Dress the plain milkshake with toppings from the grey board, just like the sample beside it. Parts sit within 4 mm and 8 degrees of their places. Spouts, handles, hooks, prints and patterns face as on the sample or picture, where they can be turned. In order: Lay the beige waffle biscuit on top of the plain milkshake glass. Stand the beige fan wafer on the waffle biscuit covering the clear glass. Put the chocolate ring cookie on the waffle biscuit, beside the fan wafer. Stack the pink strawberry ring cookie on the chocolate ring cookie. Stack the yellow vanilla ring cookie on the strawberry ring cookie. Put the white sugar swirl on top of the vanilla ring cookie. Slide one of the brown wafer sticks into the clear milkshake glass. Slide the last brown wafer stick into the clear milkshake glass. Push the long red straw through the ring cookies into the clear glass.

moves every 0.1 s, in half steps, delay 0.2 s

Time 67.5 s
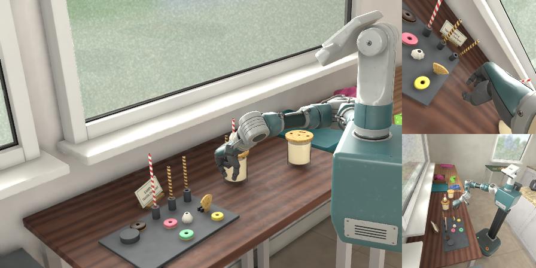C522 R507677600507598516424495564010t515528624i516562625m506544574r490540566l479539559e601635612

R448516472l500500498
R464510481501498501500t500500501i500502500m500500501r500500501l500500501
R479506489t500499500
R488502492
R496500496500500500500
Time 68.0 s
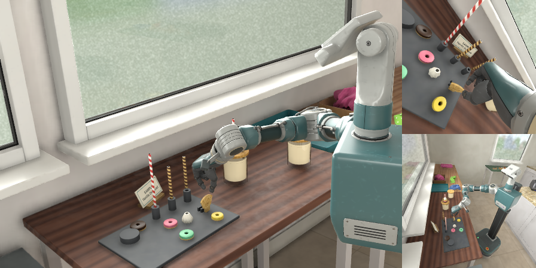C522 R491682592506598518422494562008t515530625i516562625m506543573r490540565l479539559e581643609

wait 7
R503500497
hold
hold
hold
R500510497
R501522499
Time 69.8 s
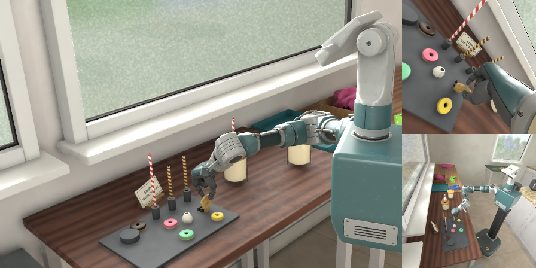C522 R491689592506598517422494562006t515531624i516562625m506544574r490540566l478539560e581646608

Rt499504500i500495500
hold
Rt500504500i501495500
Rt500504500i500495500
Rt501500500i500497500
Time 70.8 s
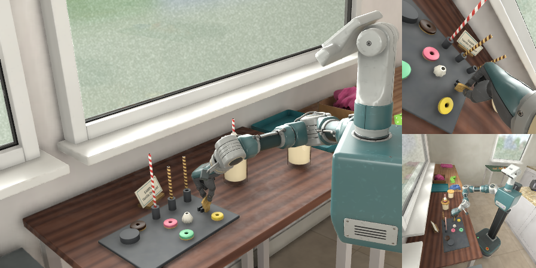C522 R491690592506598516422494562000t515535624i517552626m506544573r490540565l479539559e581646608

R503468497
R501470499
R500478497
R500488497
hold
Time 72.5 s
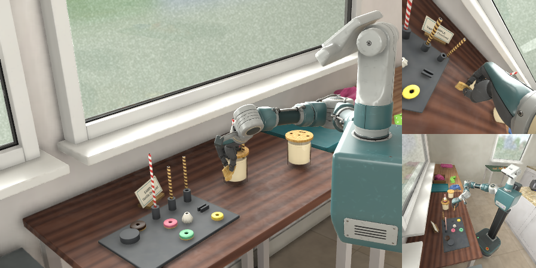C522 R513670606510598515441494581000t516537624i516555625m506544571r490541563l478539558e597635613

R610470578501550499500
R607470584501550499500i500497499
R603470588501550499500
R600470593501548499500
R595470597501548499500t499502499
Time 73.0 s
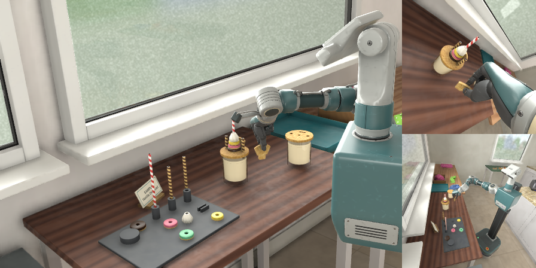C522 R542662627515598510481493598000t516537624i516555626m506544571r490541563l478539558e619625611

R589472603501548499500
R586476605503548500500
R583484611503548500500
R580490611501548499500
R571500603501546499500
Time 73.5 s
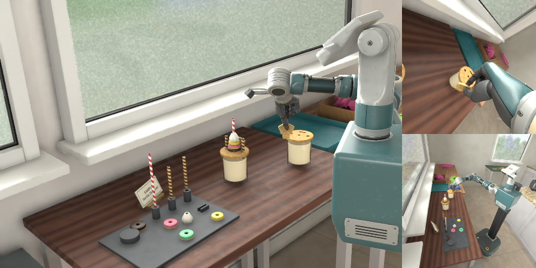C522 R565656653518598503523493597000t515537624i516555625m506544571r490541563l478539558e631618607

R560508588503542500500
R544512565504534499500
R530512543503524497500
R517508525501516499500
R510506515
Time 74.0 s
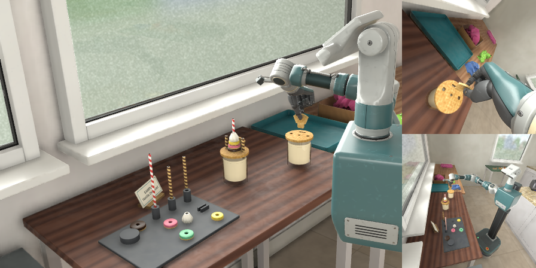C522 R581657676518598496557492581000t515537624i516555625m506544571r490541563l478539558e626621609

R504502504503504500500
R501500499
hold
hold
hold
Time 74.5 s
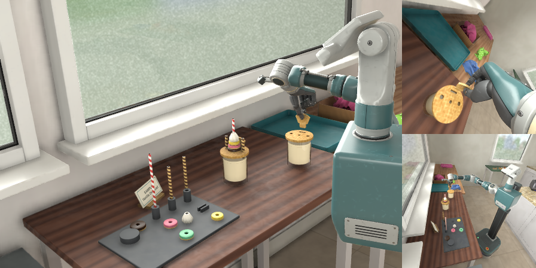C522 R583658678518598497561491579000t515537624i516555625m506544571r490541563l478539558e625622609

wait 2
R499504496494498503500
R497508494490496504500
R497514494491498502500
R499514496496498501500
R500514497
R503510497
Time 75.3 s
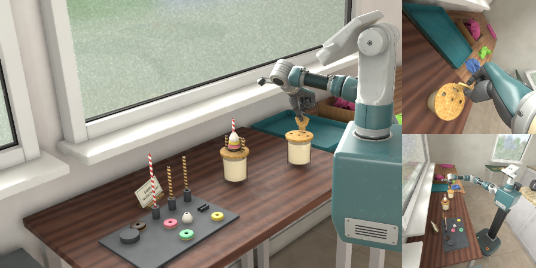C522 R582661678517598492560496580000t515537624i516555625m506544571r490541563l478539558e624622609

hold
hold
hold
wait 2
R500508497
R500516497497502500500
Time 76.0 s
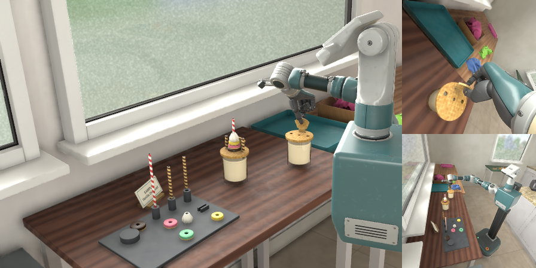C522 R582663678517598491559497580000t515537624i516555625m506544571r490541563l478539558e624622609

R502518496
R502514496
hold
hold
hold
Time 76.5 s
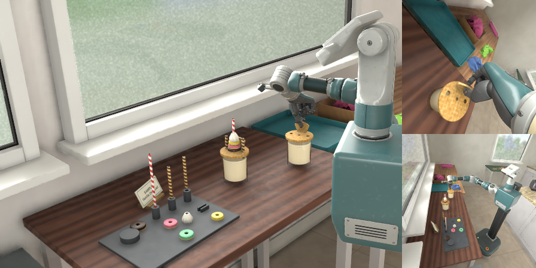C522 R582666678517598490560498580000t515537624i516555625m506544571r490541563l478539558e624623609

Rt501501500i500498500
Ri500499500
Rt500499500i500501500
Rt500499500
Rt500498500i500502500
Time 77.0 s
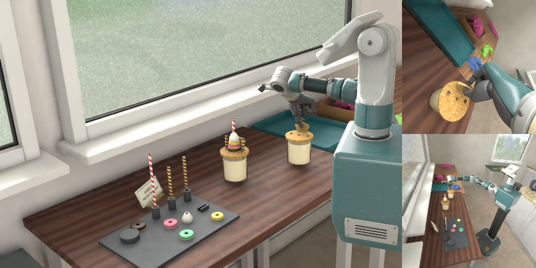C522 R582666678517598490560498580000t515537624i516555626m506544571r490541563l478539558e624623609

R500496497t500497500i500503500
R501484499t500496500i499506500
R500466497500498500500m500500502r500500502l500500501
R493446493500496500500i499504500
R481430488500492500500t500499500m500500502l500500502
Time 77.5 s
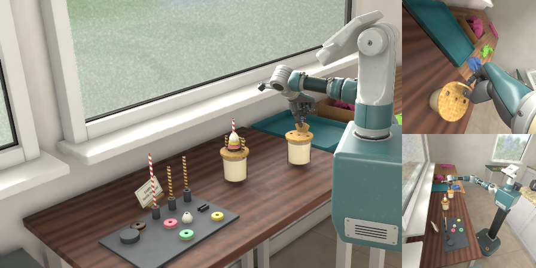C522 R582665678517598490560498580004t515533624i516559625m506544571r490541563l478539558e624623609

R466412480501484499500t500499500m500500501r500499501l501500501
R451402472501476499500t501497500i500503500m500500501
R443418460500472500500t500492500i499508500
R439442453499470499500t500487500i499513500
R436460447500466497500t500483500i500517500
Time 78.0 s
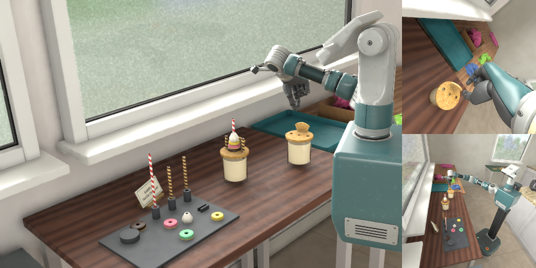C522 R574645674518598493549497587008t515530624i515563625m506544574r490540566l479539559e620623610

R424474433500460497500t500485500i500515500
R414488416499454499500
R406502404499452499500
R406510401499454499500i500501500
R408516400499456499500
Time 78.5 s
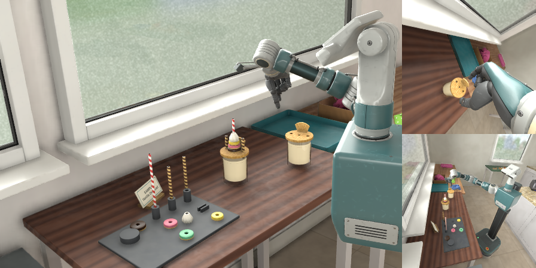C522 R555638658522598500517497599038t515511624i515583626m506544574r490540566l479539559e615622612

R412518399499458499500
R414520397499458499500
R414518397499460499500
R414518397499462499500
R417518398500464500500e440484502
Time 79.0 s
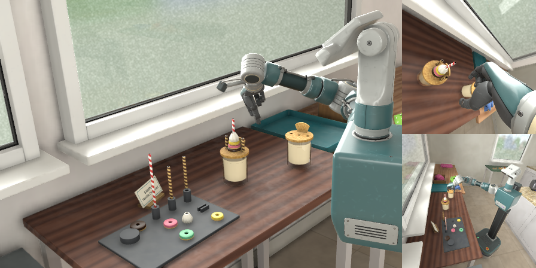C522 R532642633523597508479497598039t515510624i515583626m506544574r490540566l479539559e605624613

R417518398499466501500e434484498
R418514396497466500500e429480496
R415516396499468499500e421476493
R415516399499470499500
R412516399499470499500
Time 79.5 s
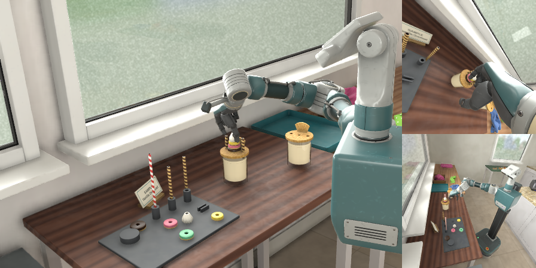C522 R510647608520597514449498586039t515510624i515583626m506544574r490540566l479539559e587623613

R412518399499472499500
R411516403500474500500
R410518406500476500500
R406522410500478500500
R403528415500482500500
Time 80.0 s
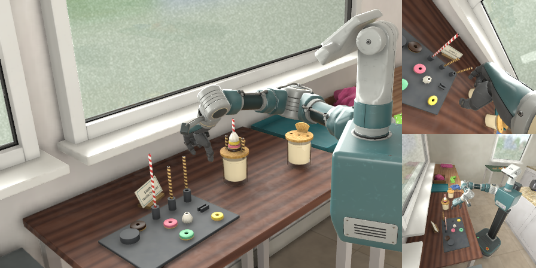C522 R487651583518597519430499571039t515510624i515583626m506544574r490540566l479539559e563622607

R400536423499488501500
R397548436
R399564456
R403578479e442470444
R413590505e457482455
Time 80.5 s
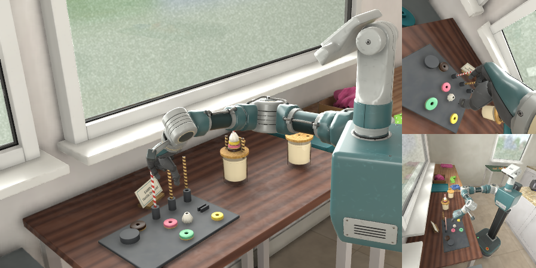C522 R461660565516597520423500563039t515510624i515583626m506544574r490540566l479539559e540626592

R425590530e467522460
R446594535
R458578537
R471558531
R483542523
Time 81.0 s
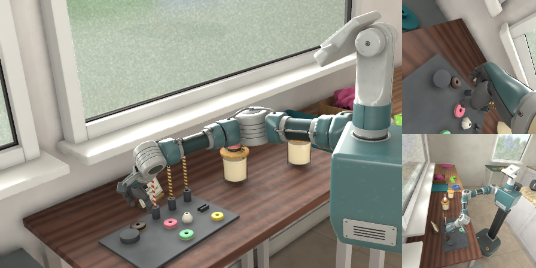C522 R441685569517597520422500563039t515510624i515583626m506544574r490540566l479539559e529631578

R489526515
R494514508501500501500
R499506501
hold
hold
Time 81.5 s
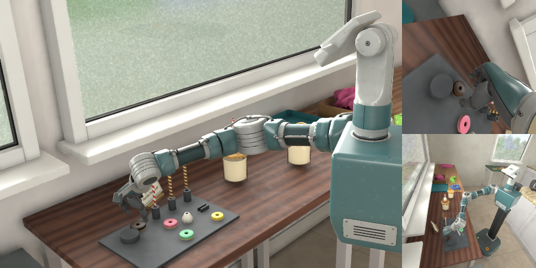C522 R438691573516597520422500563039t515510624i515583626m506544574r490540566l479539559e528634576

hold
hold
R501510499
R500522497
R502530496
R502528496t500504500i500498500
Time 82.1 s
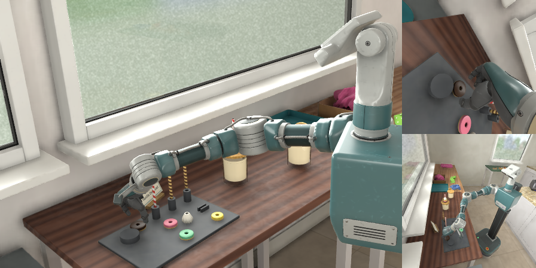C522 R438693573516597520423500563039t515510624i515583626m506544574r490540566l479539559e528635576

R503522497t500506500i500495500
R501514499
Rt500504500i500495500
Rt500503500i500495500
Rt500503500i500495500
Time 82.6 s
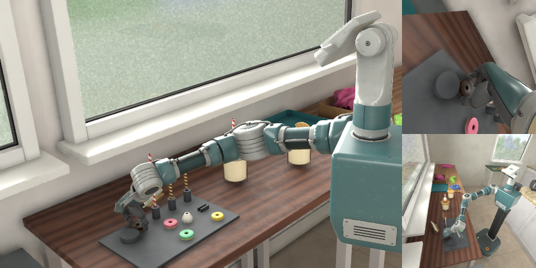C522 R438699573516597520423499563031t515515624i515579626m506544574r490540566l479539559e528638575

Rt500504500i500494500
Rt500501500i500498500
Rm500500499r500500499l500500499
R503496497m500500498
R503492497r500500498
R501486499t501503500i501497500l500500499
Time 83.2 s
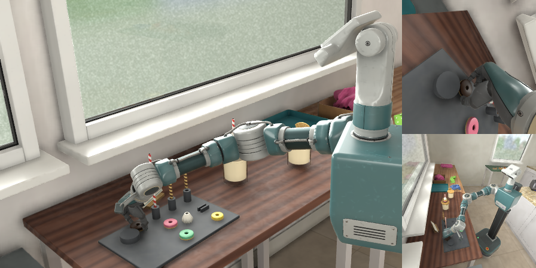C522 R438699573516597520422499563029t515516624i515576626m506544574r490540565l479539559e528638575

R500484497m500500499
R500484497
R500488497i500497499
R501492499
hold
